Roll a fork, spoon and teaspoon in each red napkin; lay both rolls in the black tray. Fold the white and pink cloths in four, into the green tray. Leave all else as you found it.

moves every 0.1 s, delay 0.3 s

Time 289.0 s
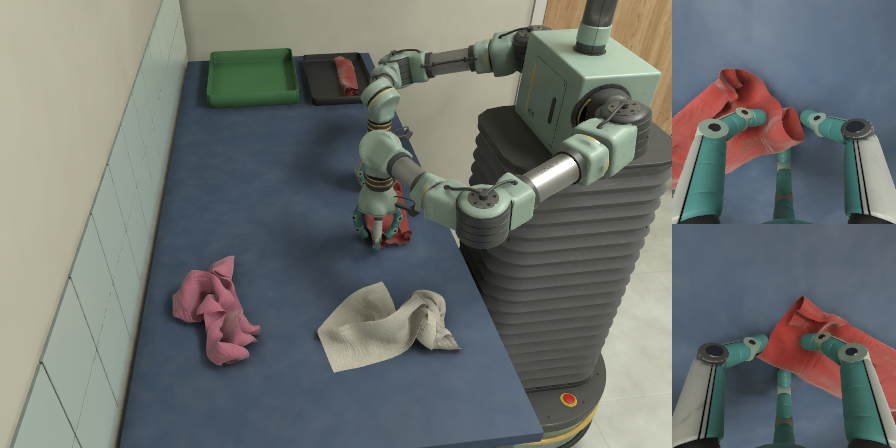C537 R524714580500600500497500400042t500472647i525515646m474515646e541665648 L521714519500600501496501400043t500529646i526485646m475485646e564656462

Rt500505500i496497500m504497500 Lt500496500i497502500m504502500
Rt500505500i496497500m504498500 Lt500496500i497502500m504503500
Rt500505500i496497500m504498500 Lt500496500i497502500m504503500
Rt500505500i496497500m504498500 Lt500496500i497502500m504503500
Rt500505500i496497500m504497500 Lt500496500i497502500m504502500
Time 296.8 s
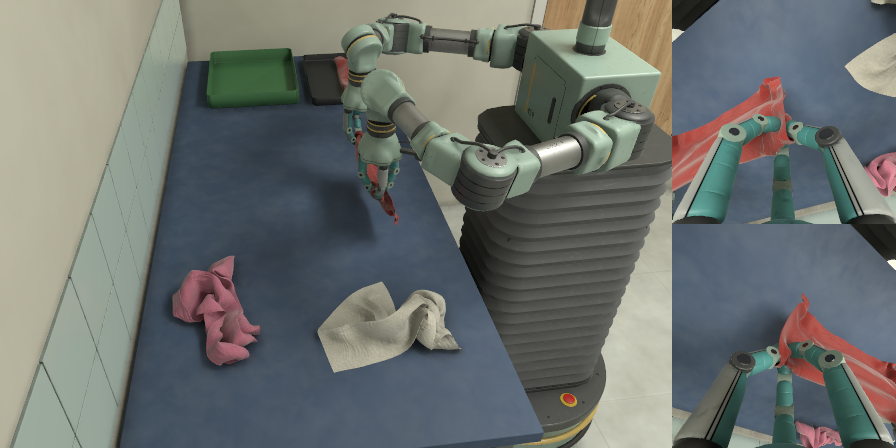C537 R512682580500600500517500401001t500496647i508507647m492506648e536639644 L520682520500600501515501401002t500505646i511494645m495493648e561636464

L502498500
hold
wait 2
B500498499
B501497499
B502495498
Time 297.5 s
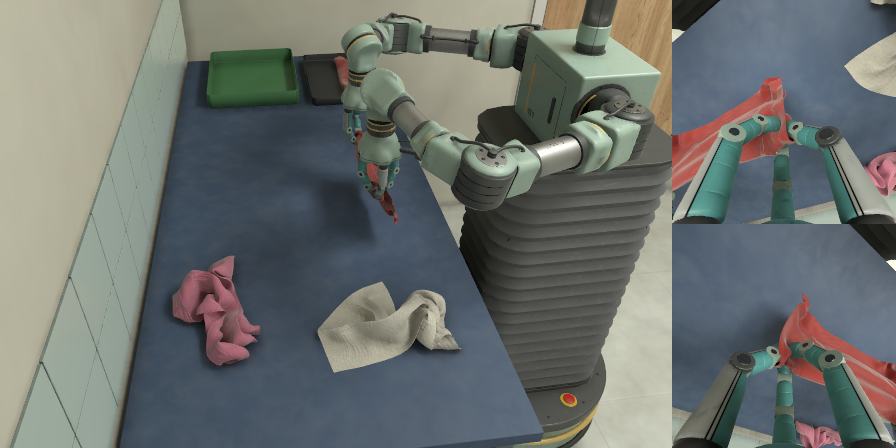C537 R512682580500600500517500401001t500496647i508507647m492506648e536639644 L520682520500600501515501401002t500505646i511494645m495493648e561635464

B502494497
B502493497
B502492497
B502491496
B502490496
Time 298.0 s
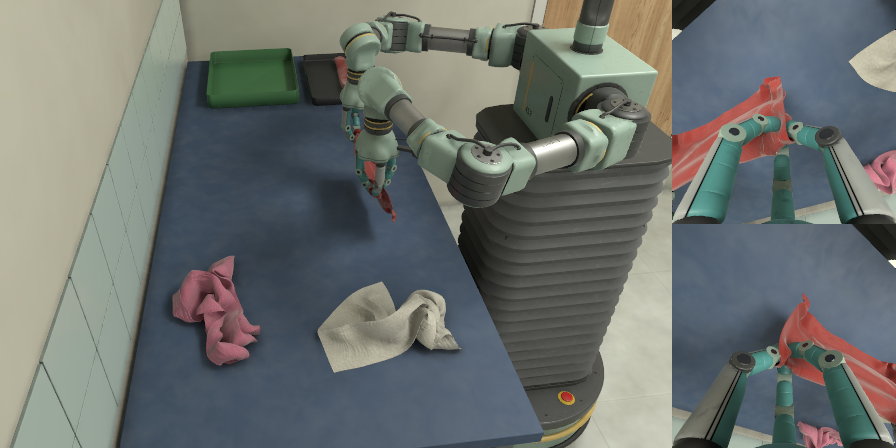C537 R511682583500600500516500401001t500496647i508507647m492506648e536639646 L519682522500600501514501401002t500505646i511494645m495493648e560635466

B503490496
B503490496
B503491495
B503491496
B502491496
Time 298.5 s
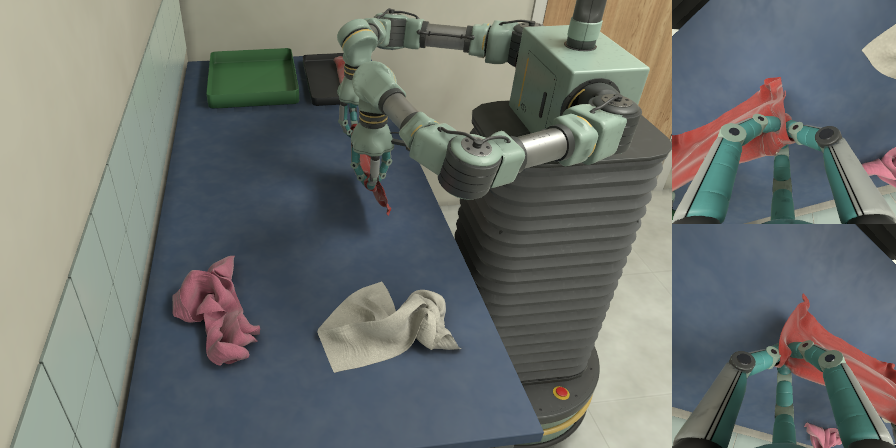C537 R509682590500600500514500401001t500496647i508507647m492506648e535639652 L516681529500600501513501401002t500505646i511494645m495493648e557635472

B502492497
B502494497
B502495498
B501496498
hold
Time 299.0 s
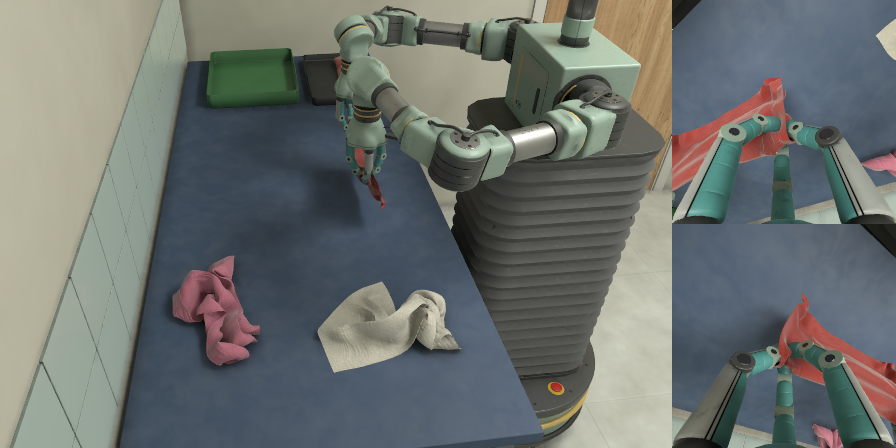C537 R507682596500600500513500401001t500496647i508507647m492506648e534639659 L514681536500600501511501401002t500505646i511494645m495493648e553635478

B500499500
B500499500
B501497499
B501496498
B501495498
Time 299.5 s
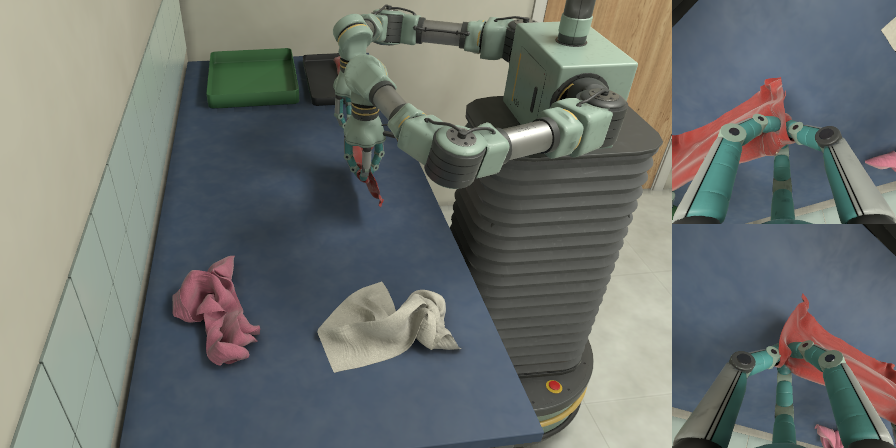C537 R507682598500600500513500401001t500496647i508507647m492506648e534639661 L513682537500600501511501401002t500505646i511494645m495493648e552635480

B502493497
B503492496
B502491496
B502491496
B503490496
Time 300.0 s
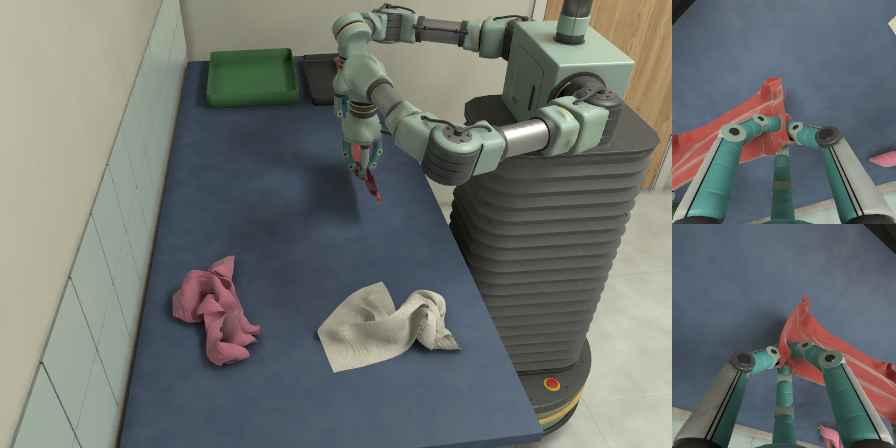C537 R506682601500600500512500401001t500496647i508507647m492506648e534639664 L512682541500600501510501401002t500505646i511494645m495493648e550635483

B503490496
B503490496
B503491496
B502491496
B502492496
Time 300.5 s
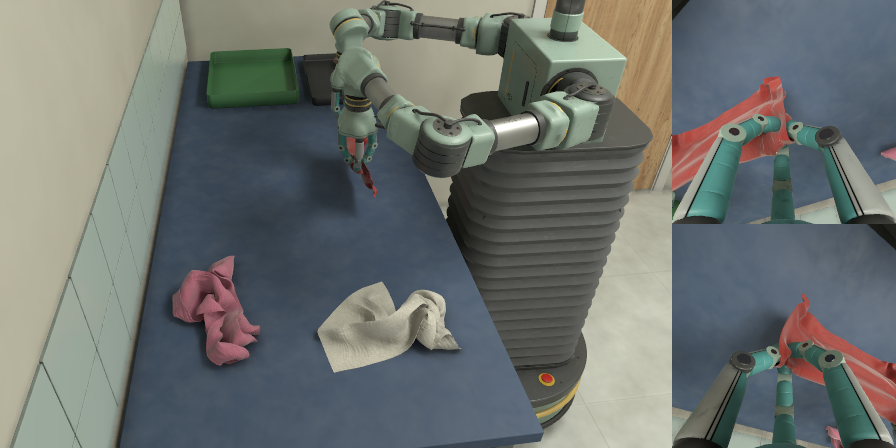C537 R505682609500600500510500401001t500496647i508507647m492506648e533639670 L509682548500600501509501400002t500505646i511494645m495493648e547635489

B502493497
B502494498
B501496498
B501497498
hold
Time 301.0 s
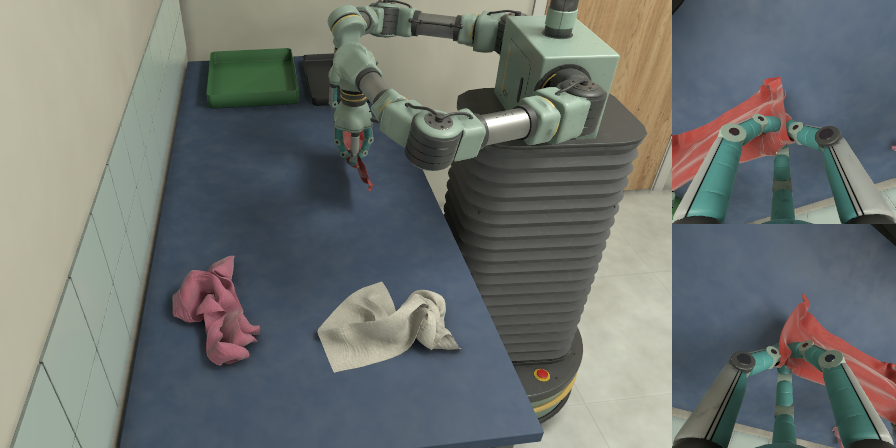C537 R503682615500600500509500400001t500496647i508507647m492506648e533639676 L507682554500600501507501400002t500505646i511494645m495493648e544635495

hold
B500499500
B501497499
B501495498
B502493497
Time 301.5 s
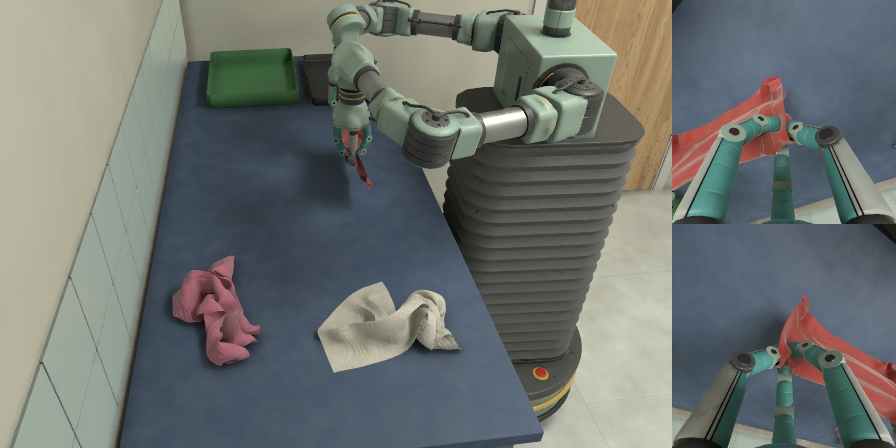C537 R503682616500600500508500400001t500496647i508507647m492506648e533639678 L506682556500600501507501400002t500505646i511494645m495493648e543635496

B502492497
B502492496
B502491496
B503490496
B503490496
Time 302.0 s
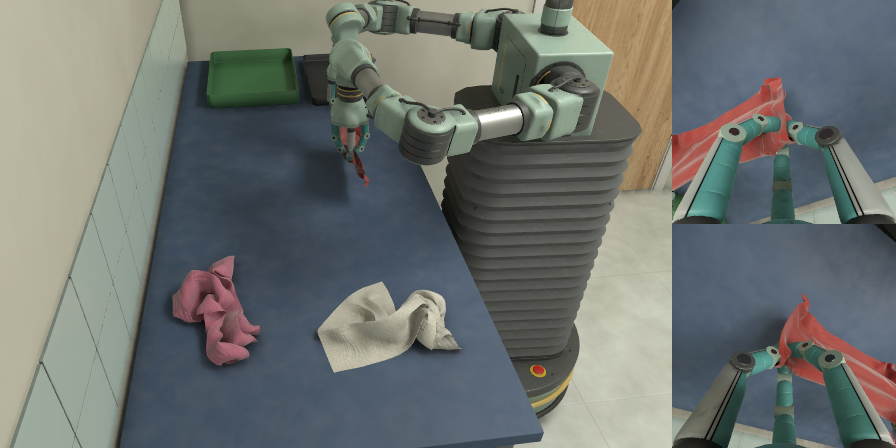C537 R502682621500600500508500400001t500496647i508507647m492506648e532639682 L505682560500600501506501400002t500505646i511494645m495493648e541635500

B503491496
B503491496
B502491496
B502491496
B502492497
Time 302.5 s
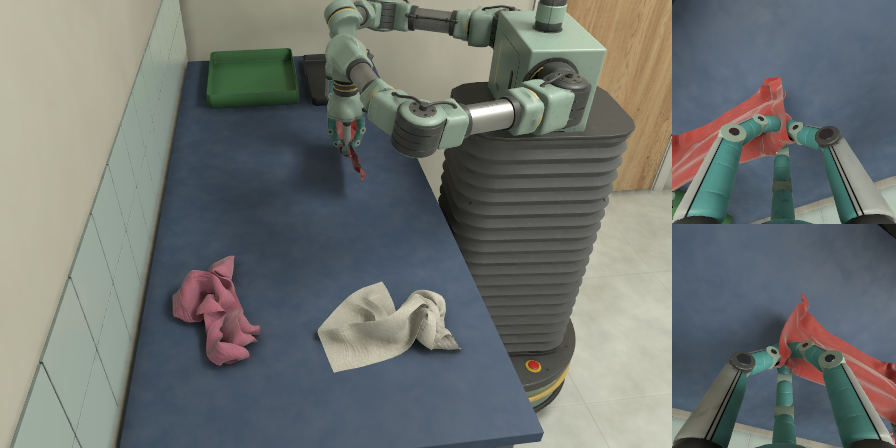C537 R501682628500600500506500400001t500496647i508507647m492506648e532639689 L503682568500600501504501400002t500505646i511494645m495493648e538635507

B502493497
B501495498
B501497498
B501498499
hold
